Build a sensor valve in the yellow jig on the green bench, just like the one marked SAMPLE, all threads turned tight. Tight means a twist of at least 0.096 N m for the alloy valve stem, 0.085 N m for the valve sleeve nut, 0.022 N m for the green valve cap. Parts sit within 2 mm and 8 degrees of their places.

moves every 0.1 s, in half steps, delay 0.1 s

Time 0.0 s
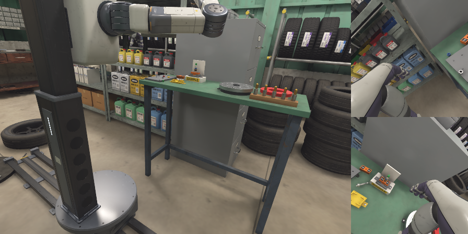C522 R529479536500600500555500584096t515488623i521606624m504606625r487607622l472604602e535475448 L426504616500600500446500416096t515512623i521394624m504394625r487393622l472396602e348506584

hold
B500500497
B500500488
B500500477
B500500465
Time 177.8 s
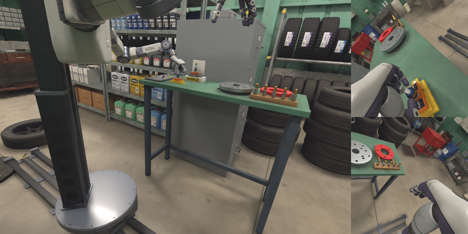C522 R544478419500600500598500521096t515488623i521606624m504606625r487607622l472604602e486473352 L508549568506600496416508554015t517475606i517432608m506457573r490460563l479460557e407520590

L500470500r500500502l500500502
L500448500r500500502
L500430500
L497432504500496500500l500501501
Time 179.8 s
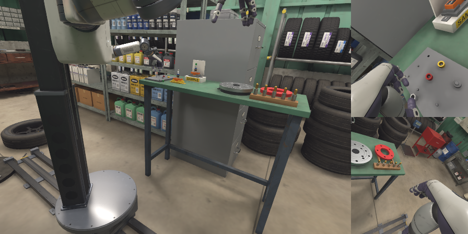C522 R544478419500600500598500521096t515488623i521606624m504606625r487607622l472604602e486473352 L466550608501600500430501428015t517474606i517432608m506457574r490459566l478461560e368520584

hold
L500502500
hold
L500506500500504500500i500501500
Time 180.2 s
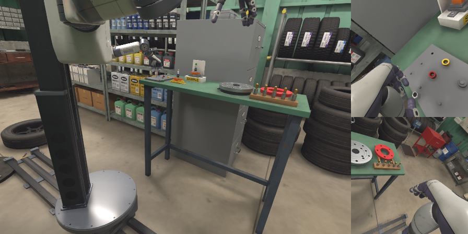C522 R544478419500600500598500521096t515488623i521606624m504606625r487607622l472604602e486473352 L465551609500600500432500427015t517474606i517432608m506457574r490459566l478461560e367521583

L502516498500514500500
L502528498500522500500
L500536498500518500500
L500536498
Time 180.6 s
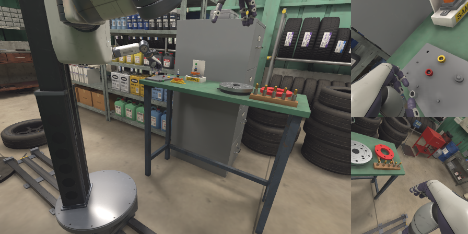C522 R544478419500600500598500521096t515488623i521606624m504606625r487607622l472604602e486473352 L466555609500600500425500434015t517474606i517432608m506457574r490459566l478461560e366522582

L500528500
L500516500
hold
hold
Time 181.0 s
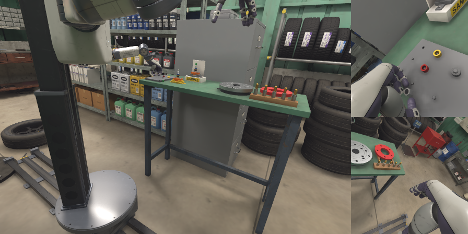C522 R544478419500600500598500521096t515488623i521606624m504606625r487607622l472604602e486473352 L466559609501600500424501435014t517474606i517433608m506457574r490459566l478461560e365523581

Lt500498500i500502500
Lt501495500i501505500
L500502500
Li500505500
Lt500498500i500504500
